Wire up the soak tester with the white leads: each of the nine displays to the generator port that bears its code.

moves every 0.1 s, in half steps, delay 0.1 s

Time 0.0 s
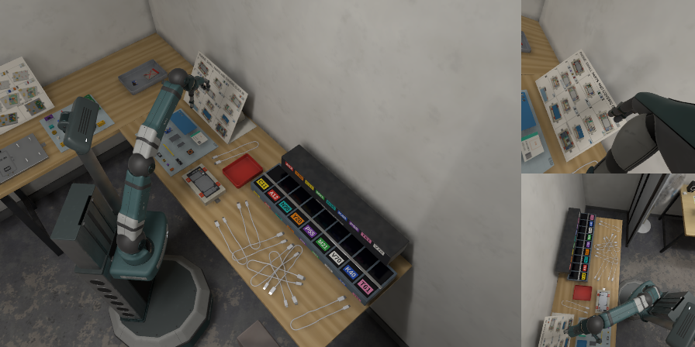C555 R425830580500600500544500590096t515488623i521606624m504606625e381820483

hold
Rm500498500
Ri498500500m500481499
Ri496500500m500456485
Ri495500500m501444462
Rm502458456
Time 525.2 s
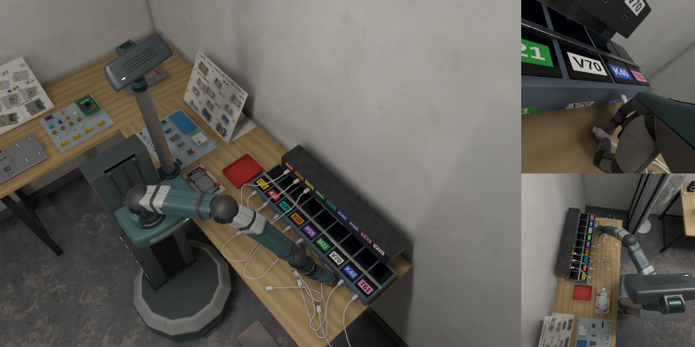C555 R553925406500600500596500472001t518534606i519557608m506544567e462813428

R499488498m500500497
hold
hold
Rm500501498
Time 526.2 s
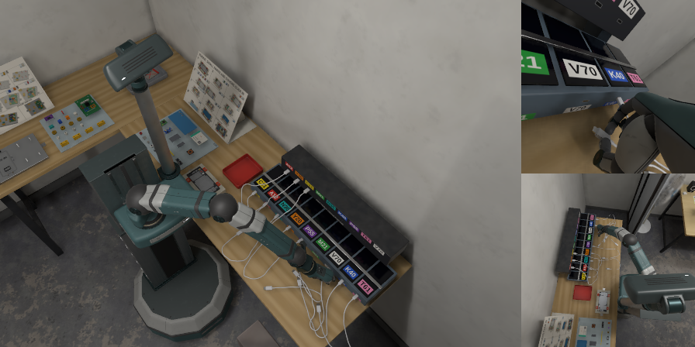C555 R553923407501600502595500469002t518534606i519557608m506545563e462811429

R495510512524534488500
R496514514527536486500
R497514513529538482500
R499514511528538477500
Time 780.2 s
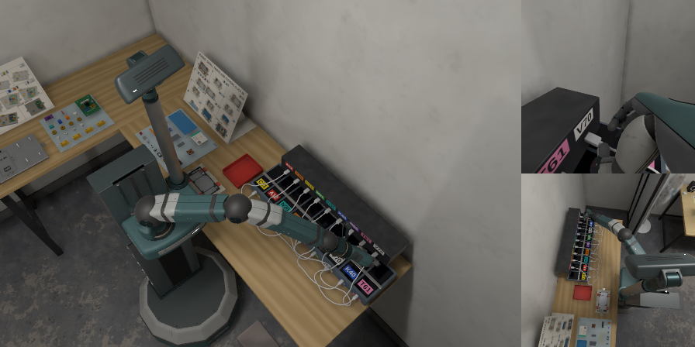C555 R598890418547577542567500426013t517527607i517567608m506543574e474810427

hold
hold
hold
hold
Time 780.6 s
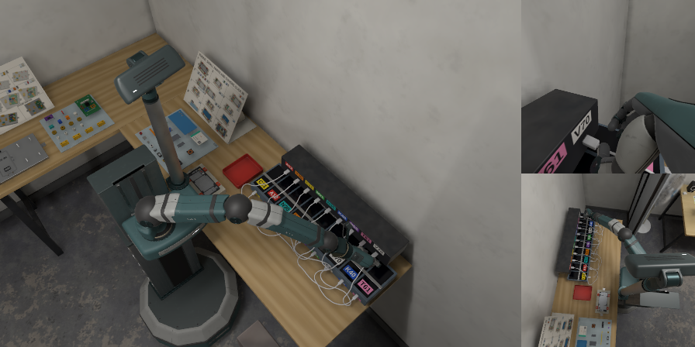C555 R598889418547577542567500425013t517527607i517567608m506543574e474810427

hold
hold
hold
R502504499502502499500
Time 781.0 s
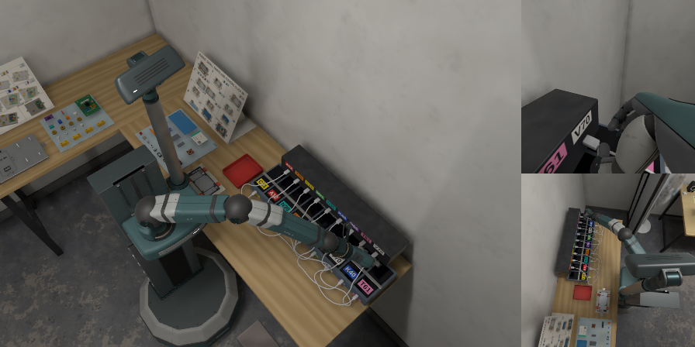C555 R598889418547577542567500426013t517527607i517567608m506543574e474810427

R504510499505504496500
R508520501505504493500
R510528502505504493500
R509530505505504496500
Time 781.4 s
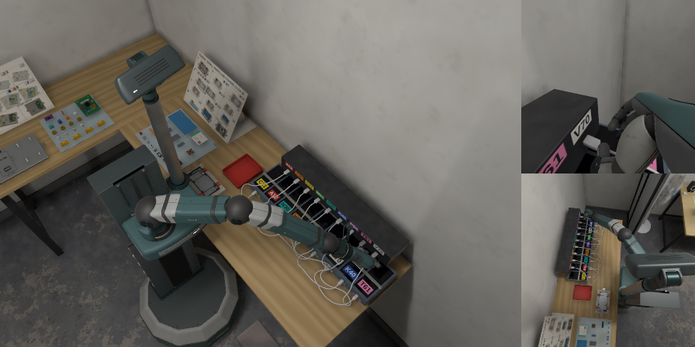C555 R599891418550575543565500424013t517527607i517567608m506543574e475812427

R508526504503502497500
R505520503
R503514503
hold
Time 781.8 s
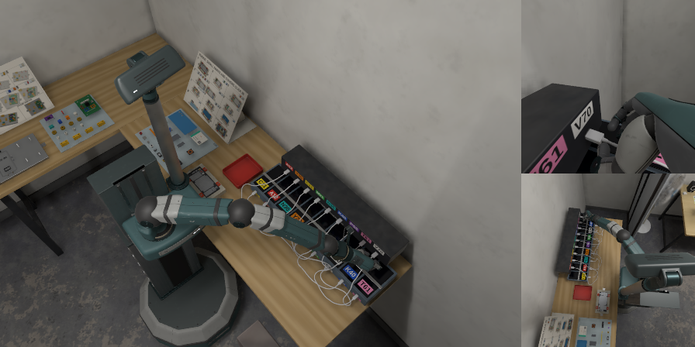C555 R601897419552573544564500423013t517527607i517567608m506543574e476818427

hold
R500500500
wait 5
R499500498
hold
hold
hold
R500500500t500505500i500495500
R500502500
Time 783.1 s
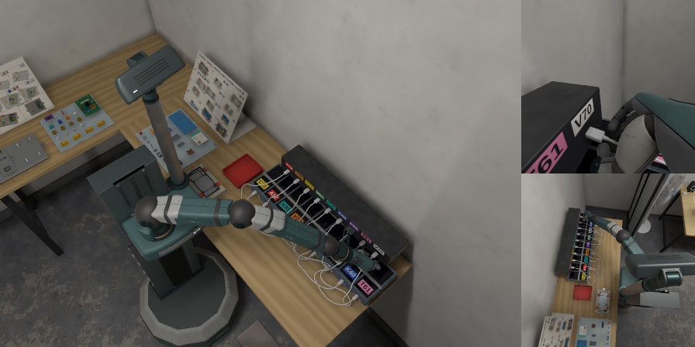C555 R601898419552573544564500423013t517527607i517567608m506543574e476819427

Ri501495500
Ri501495500
R500500500i501495500
Rt500498500i500495500
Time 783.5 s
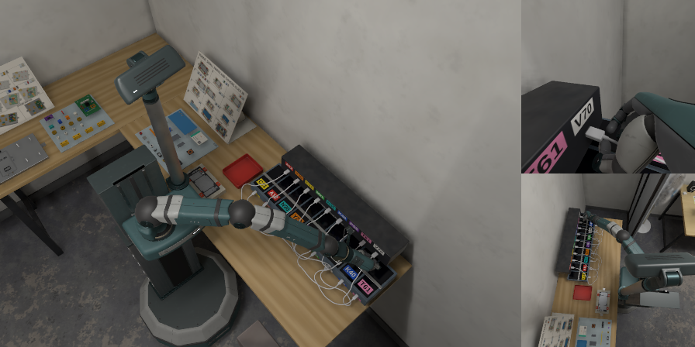C555 R601898419552573544564500423004t517532607i518560608m506543574e477819427

Rt500496500i500495500
Rt501499500i500499500
Rt501506498i501496497m500500499
Rt501513494i502490493m500500497
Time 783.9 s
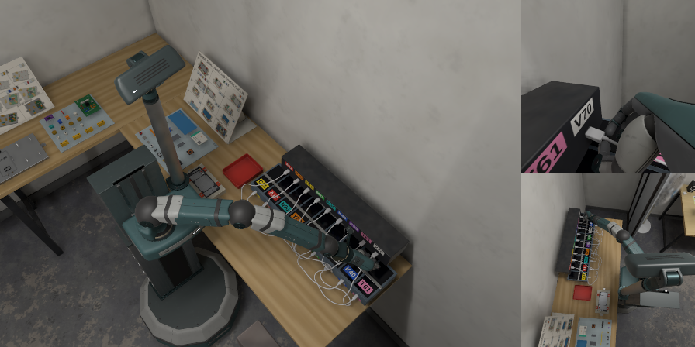C555 R601898419552573544564500423005t517530607i518557608m506543574e477820427

Rt502518490i503485489
Rt502518489i504483488m500500497
Rt502519489i504481488m500500497
Ri504481487m500500497
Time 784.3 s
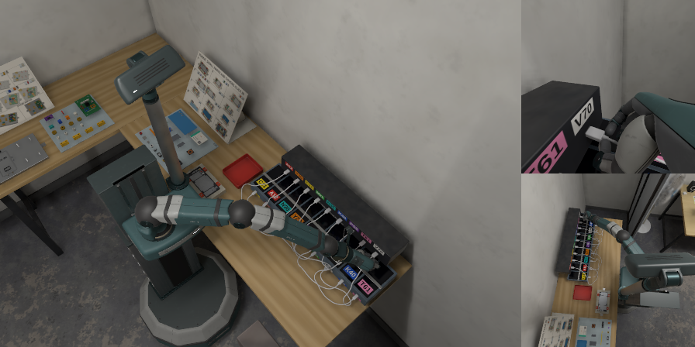C555 R601898419552573544564500423003t518533607i519558608m507543571e477819427

Rm500500497
Rm500500497
hold
Rm500500497
R503500500
R504498502500500500500
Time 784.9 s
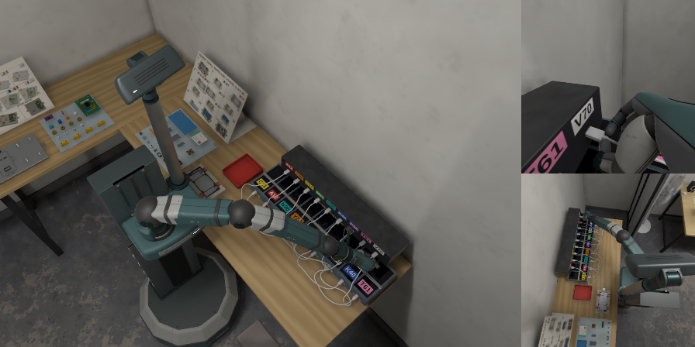C555 R601898419552573544564500423002t517533607i518558609m507544565e477819427

R508498504m500501498
R511496507
R512496508500498500500
R513496510
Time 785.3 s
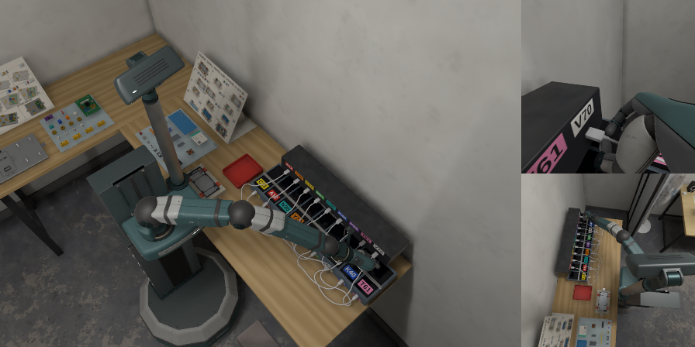C555 R601898419552573544564500423003t516533607i518558609m507545563e477820427

hold
R512498511
R512498511
hold
hold
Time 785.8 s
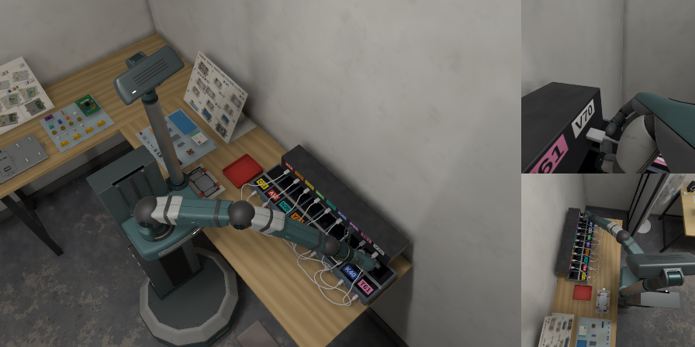C555 R602897419552573544564501423003t515533607i518558609m507545563e477821427

R509498508t503512494i503488493
R505498506t500502499i500497499
R503498503t500498500i499501500
R499500498500500500500t500495501i497503499
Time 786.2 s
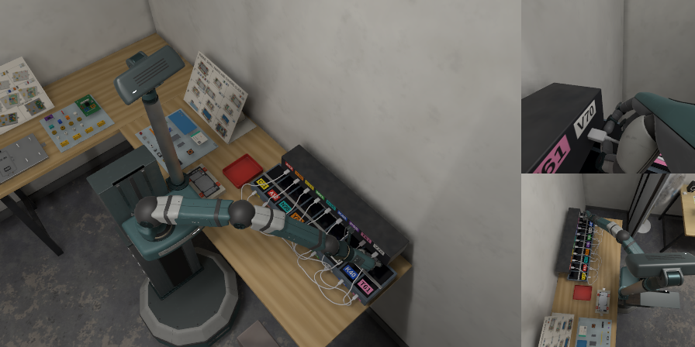C555 R602897420552573544564500424003t514533607i520559609m507545563e477820427

Rt501493501i499507499m500500502
R496502495t502496500i499506499m500499506
R498500494t502500499i499504499
R499500496500500500500t502502499i500500499m500500506
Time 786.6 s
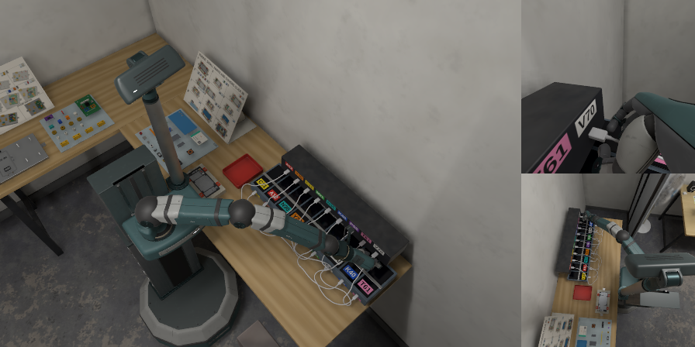C555 R602897420552573544564500423012t516527607i518566608m507544567e477820427

Ri500499500m500500506
hold
R500498500t500493500i499506500
R499494498
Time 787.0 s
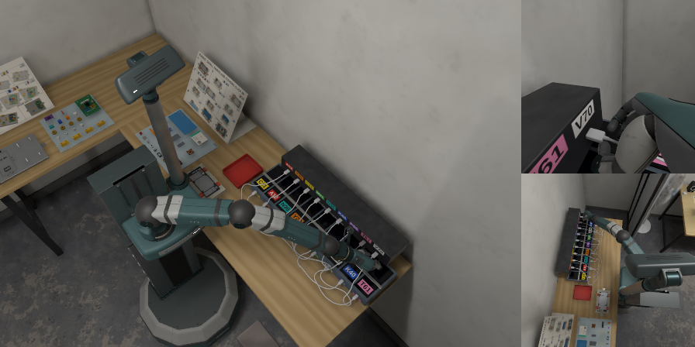C555 R602897419552573544564500423010t517529606i517565608m507543573e477819427

R497488500
R489476493
R477466485500502500500
R458462467500506500500m500500501
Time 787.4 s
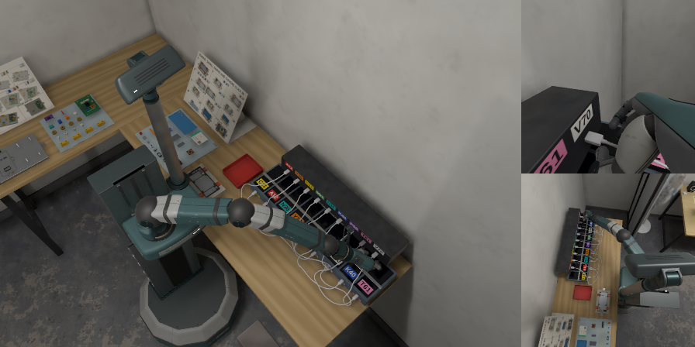C555 R600894418553573543564500423020t517522606i517571608m507544574e476817427

R439468457500508500500
R423474450500508500500
R414478449498510501500
R410480447500510503500
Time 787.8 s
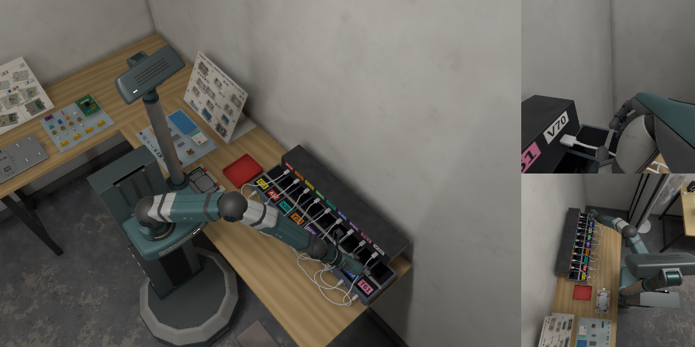C555 R587888409555573540559499420020t517522606i517571608m507544574e471801424

R409480448501510502500
R405482451501512502500
R402480453500512500500
R402480459498510501500
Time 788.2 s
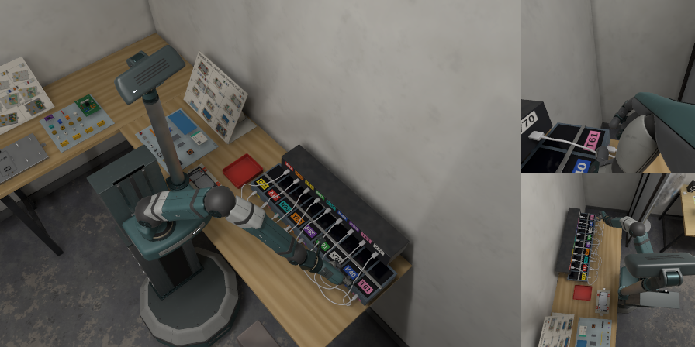C555 R568884398558573536553500415020t517522606i517571608m507544574e462786420

R403480460500510503500
R407482465501510502500
R413484470501510502500
R433488478500508500500
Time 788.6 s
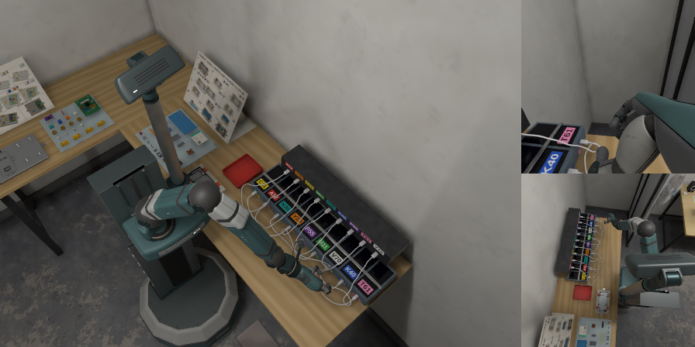C555 R549879391561573531546500411020t517522606i517571608m507544574e452775417

R457492486
R481496492
R493500498501500502500
hold
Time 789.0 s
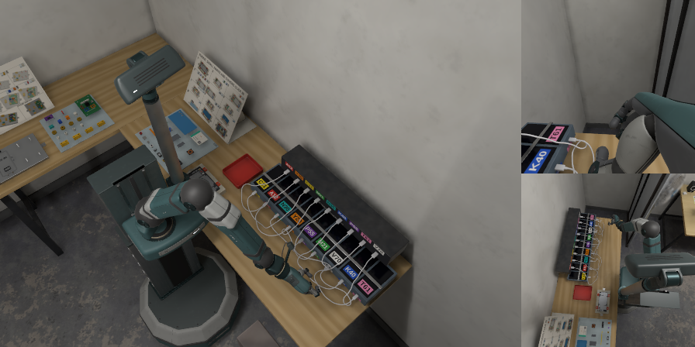C555 R541878388562573529543499410020t517522606i517571608m507544574e446770417

hold
R502498499500500500500
hold
R500500500
hold
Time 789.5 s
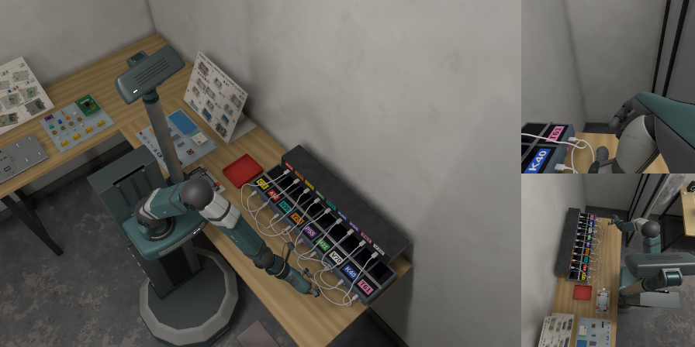C555 R541878388561573529543500410020t517522606i517571608m507544574e446770417

hold
hold
hold
hold
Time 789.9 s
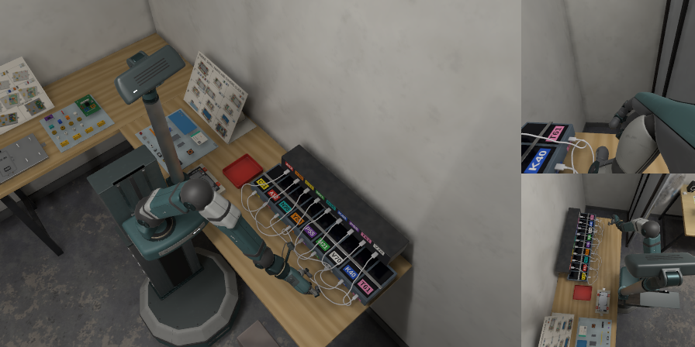C555 R541878388561573529543500410020t517522606i517571608m507544574e446770417

hold
hold
hold
hold
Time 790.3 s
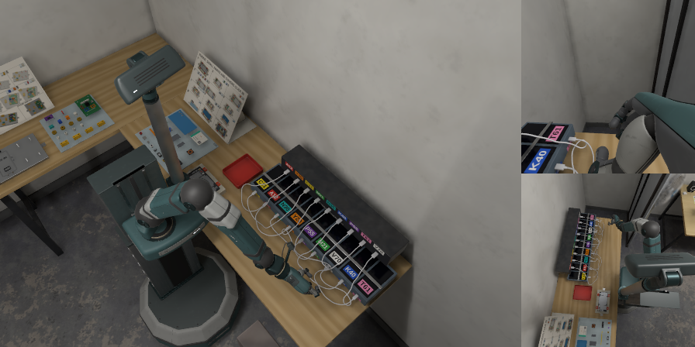C555 R541878388561573529543500410020t517522606i517571608m507544574e446770417

done
